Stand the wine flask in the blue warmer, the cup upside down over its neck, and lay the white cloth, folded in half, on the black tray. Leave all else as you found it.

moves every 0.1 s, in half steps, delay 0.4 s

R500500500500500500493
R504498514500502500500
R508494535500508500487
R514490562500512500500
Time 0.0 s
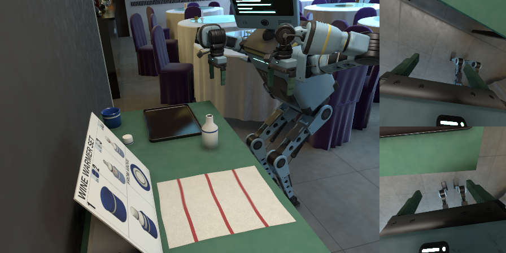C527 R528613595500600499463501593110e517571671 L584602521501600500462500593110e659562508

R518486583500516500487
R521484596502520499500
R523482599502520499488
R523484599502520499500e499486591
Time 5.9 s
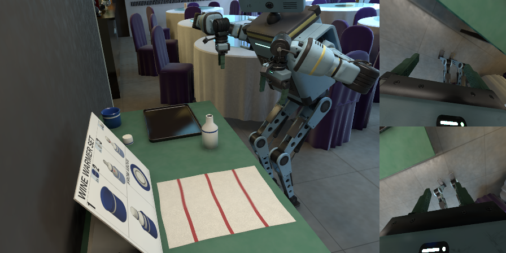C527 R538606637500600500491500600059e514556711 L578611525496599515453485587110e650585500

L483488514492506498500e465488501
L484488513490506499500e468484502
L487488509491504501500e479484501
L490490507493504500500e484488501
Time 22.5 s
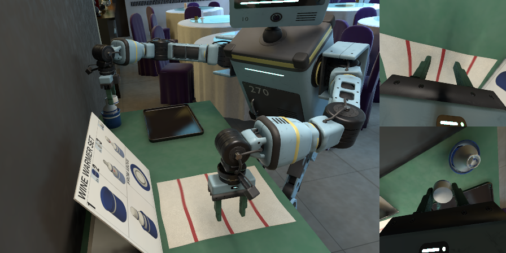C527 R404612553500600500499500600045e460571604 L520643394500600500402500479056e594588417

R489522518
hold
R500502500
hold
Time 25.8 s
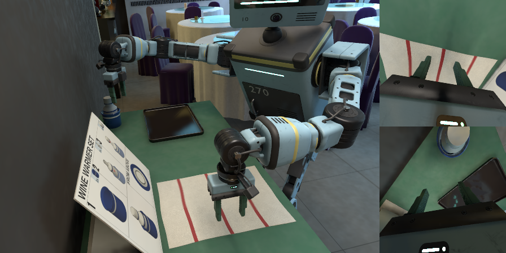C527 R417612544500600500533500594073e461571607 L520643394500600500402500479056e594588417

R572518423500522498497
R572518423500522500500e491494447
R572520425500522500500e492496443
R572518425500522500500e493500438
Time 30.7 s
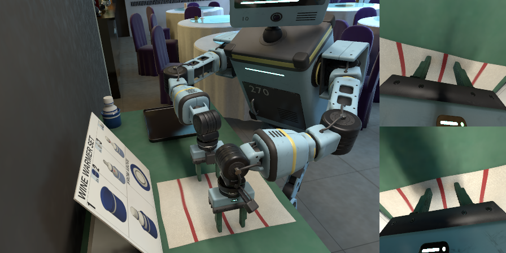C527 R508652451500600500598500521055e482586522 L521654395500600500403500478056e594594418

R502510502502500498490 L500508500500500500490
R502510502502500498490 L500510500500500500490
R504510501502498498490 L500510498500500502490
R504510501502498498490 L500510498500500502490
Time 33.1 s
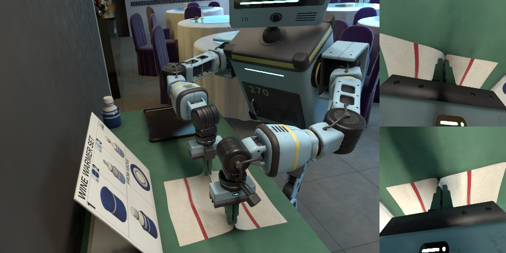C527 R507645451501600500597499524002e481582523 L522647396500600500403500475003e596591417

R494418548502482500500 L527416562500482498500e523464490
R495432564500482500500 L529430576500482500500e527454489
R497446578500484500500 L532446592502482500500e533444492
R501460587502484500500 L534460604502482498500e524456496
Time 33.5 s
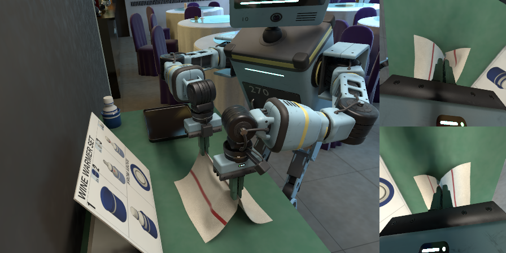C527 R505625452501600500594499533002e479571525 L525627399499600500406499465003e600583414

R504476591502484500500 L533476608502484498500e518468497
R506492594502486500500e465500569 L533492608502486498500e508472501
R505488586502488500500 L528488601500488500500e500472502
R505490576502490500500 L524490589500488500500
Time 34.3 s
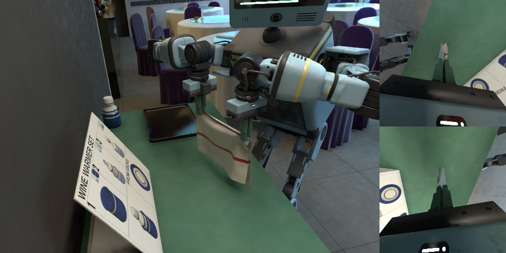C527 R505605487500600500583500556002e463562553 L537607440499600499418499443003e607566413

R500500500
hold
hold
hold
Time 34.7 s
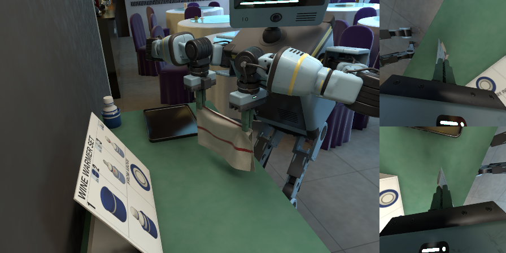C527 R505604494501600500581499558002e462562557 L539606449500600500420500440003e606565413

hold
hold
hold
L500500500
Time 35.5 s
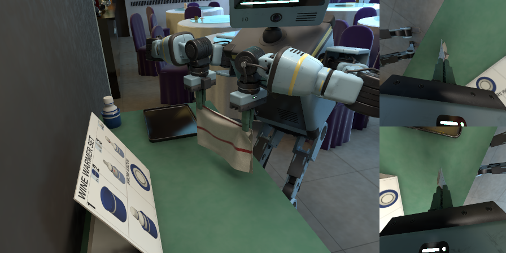C527 R505604494501600501581499558002e462562557 L540606449500600501420500440003e606565413

hold
hold
hold
hold
hold
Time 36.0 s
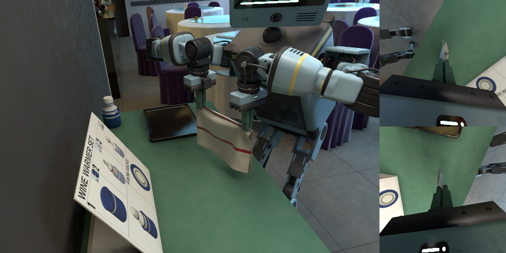C527 R505604494501600501581499558002e462562557 L539606449500600501420500440003e606565413

hold
B499499498
B495495494
B489489487
R499500506 B482484480
B477479473
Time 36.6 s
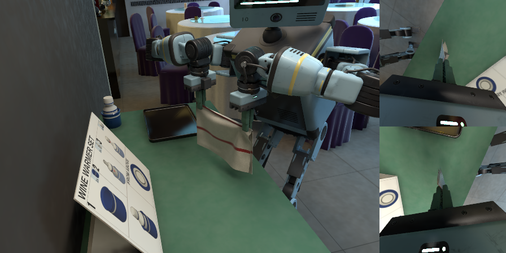C527 R505604494501600501581499558002e462562557 L539606449500600501420500440003e606565413

B472475467
B468471463
L501500502 B465468459
B463467457
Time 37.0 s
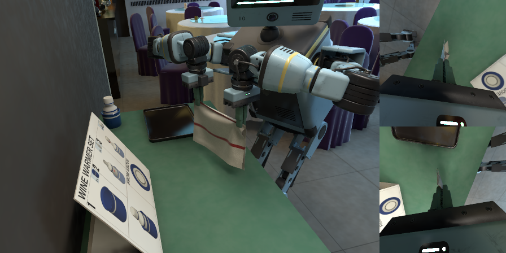C527 R503605506501600501584499555002e463562568 L535607459500600501417500444003e602565419

B462467456
R502500499500500500500 B462466456
B463467456
B465469459
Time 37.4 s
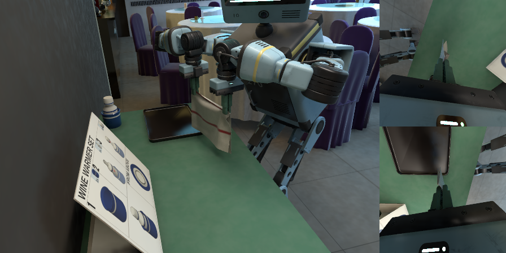C527 R500605537501600501590499544002e467562601 L526607487500600501411500454003e588565437

B468471462
B471474466
R499500498 B476478472
B482483478
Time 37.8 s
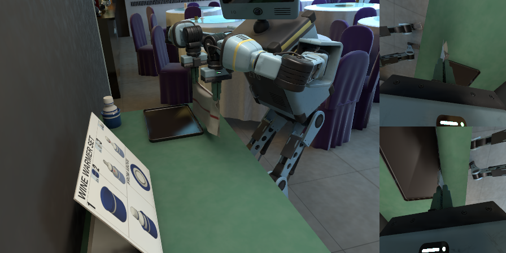C527 R501605573501600500595499532002e477562641 L520606519500600501406500466003e575565462

B487488484
B493493491
hold
hold
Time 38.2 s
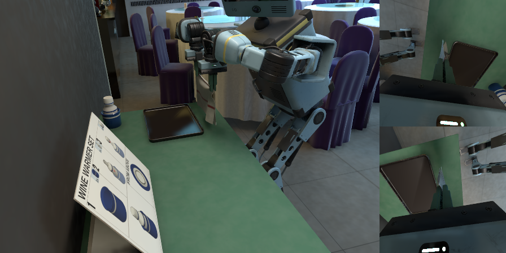C527 R505604598501600500597499523002e488562670 L519606543500600500403500476003e567565482

hold
hold
hold
hold
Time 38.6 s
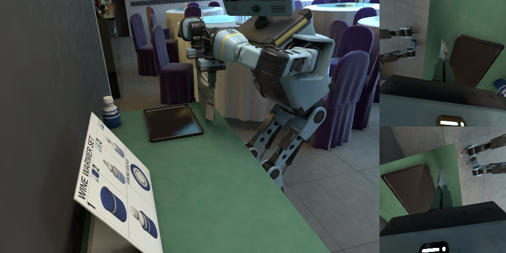C527 R506604604501600500598499520002e492562679 L519606548500600501402500478003e565565488

hold
hold
R500500500
hold
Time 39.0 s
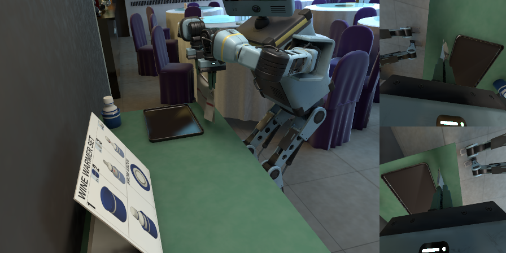C527 R506604603501600500598499520002e492562678 L519606548500600501402500478003e565565488

L500500500
hold
hold
R484512498 L487512499500498500500
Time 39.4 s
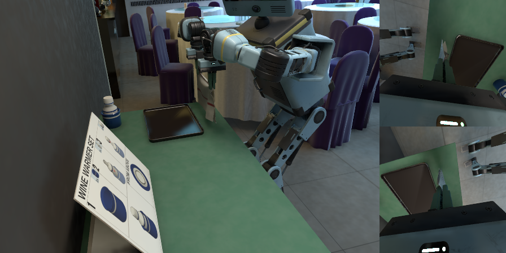C527 R506604603501600500598499520002e492562678 L519607548500600501402500478003e565565488

R464526497500498500500 L469526497
R446536495500496500500 L451536495500498500500
R436538490 L440538492500498500500
R432536488 L436536487
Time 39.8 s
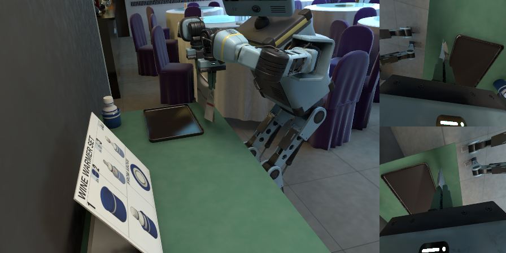C527 R506605603501600500598499521002e492562678 L519607548500600501403500478003e565565488

R435532486 L435532486499500503500
R437536485498500508500 L435534486498500508500
R441540487497500514500 L439540485497500514500
R441544487496500515500 L439542485497500517500e491516508
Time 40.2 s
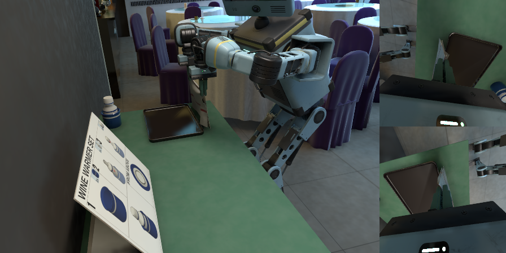C527 R494612602501600500597499522002e491567678 L508615546501600501403501476003e561569491

R439546485495500518500e497514492 L438546484495500518500e489514512
R442546486495500518500 L437546485495500518500
R441546484495500518500 L438546486495500518500
R439548485495500518500 L439546485495500518500
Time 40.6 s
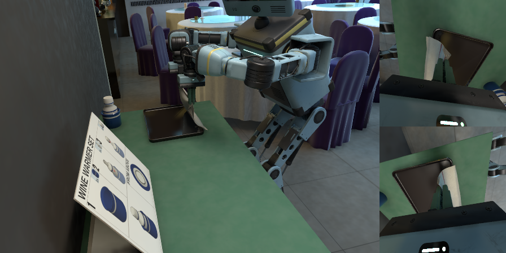C527 R480621598495600499597505522002e491571675 L494623543494600499403494476003e557574495

R439548485495500518500 L437546485495500518500
R439546485495500518500 L437546485498500518500
R441546484495500518500 L439546485498500518500e488522518
R441544484495500518500 L439546485495500518500
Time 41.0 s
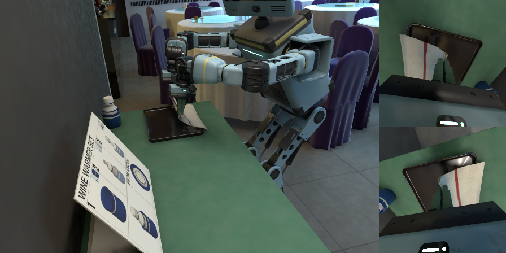C527 R467631595483599496596517522002e490576674 L481633539482598496405482476003e554578498

R445542486497500517500 L442540486495500518500
R457534490496500512500 L454532490497500514500
R468524492497500509500 L468522492498500508500
R483510497 L483512497499500506500
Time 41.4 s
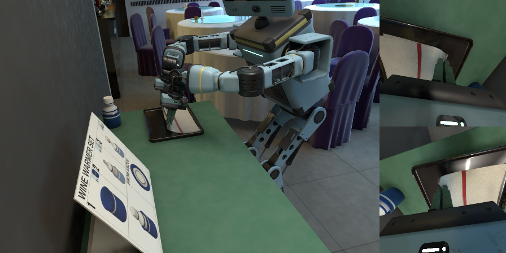C527 R454641592471595493593530521002e490581670 L467643536470595493408470477003e551584502

hold
hold
hold
R499500498503500493500 L500500500502500492500
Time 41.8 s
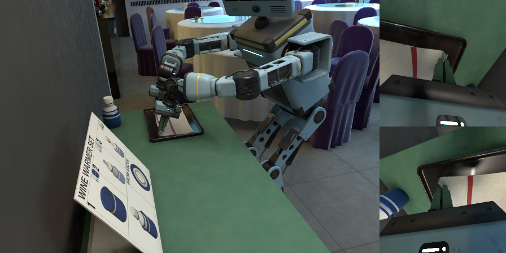C527 R446648590464593491590537521002e490585667 L459650534463593491410462478003e549588506

R499500498504500485500 L500500500503500483500
R497500499505500475500 L499500498505500475500
R498500501506500469506 L500500500507500471510
R500500500507500471500 L501500502507500471505
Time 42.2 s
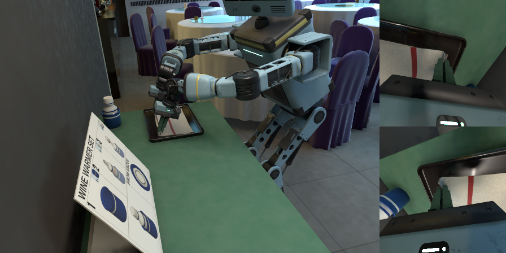C527 R446648590464593491590537521002e490586667 L459650534463592491410462478003e549589507

R500498500508500476527 L503498501505500475525
R501490497504500485500 L503492501503500486500
R503478501501500494540 L503480501501500494530
R511446502 L511446502
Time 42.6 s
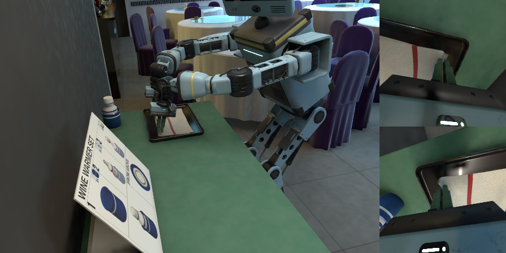C527 R445648590482598495596518522002e491586661 L459650534481598496405481476011e544588515

R522416507501502502540 L523414506498500501514e513452455
R543408510501500502531 L546408510e525448433
R563420515500500500526e497452550 L565422514500500500510
R572432517e500458550 L573434516
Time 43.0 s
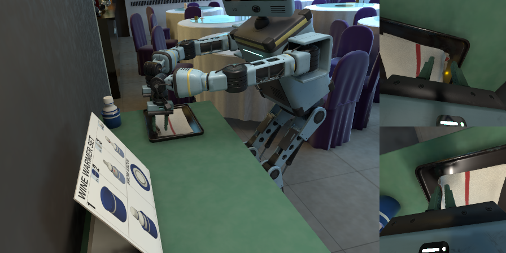C527 R446644590492600498597508522018e491585656 L459647534491600499403491476043e540587523

R569438516500500500504e502468542 L570438515502500499504
R555458514 L557458513
R537470509 L537472509
R518486505 L518486505
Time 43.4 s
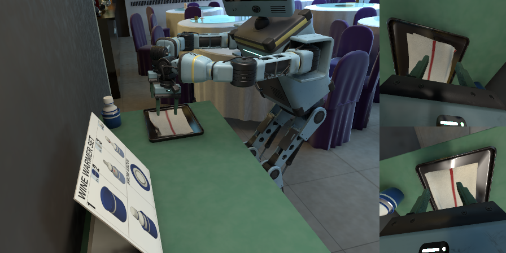C527 R456626592491600498597510522065e490575664 L470628536490599498403489476065e546577510

R506496501
L501500502
hold
hold
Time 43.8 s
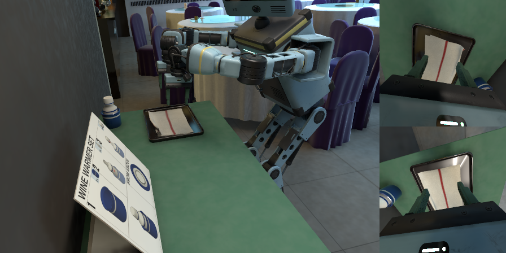C527 R467617595490600498597510522069e490570670 L480619539490599498403490476069e552572501

hold
hold
hold
hold
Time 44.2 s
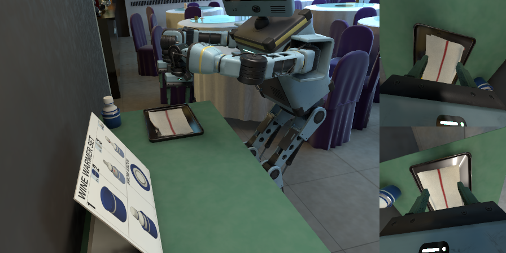C527 R467617595491600498597509522069e490570671 L481619539490600498403490476069e552572501

hold
hold
hold
hold
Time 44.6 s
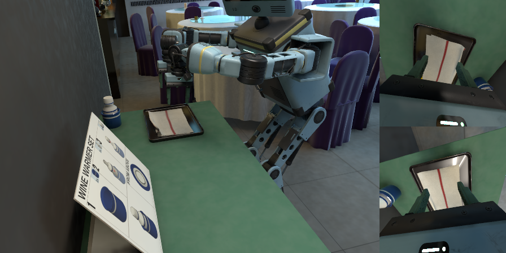C527 R467617595491600498597509522069e490570671 L481619539490600499403490476069e552572501

done
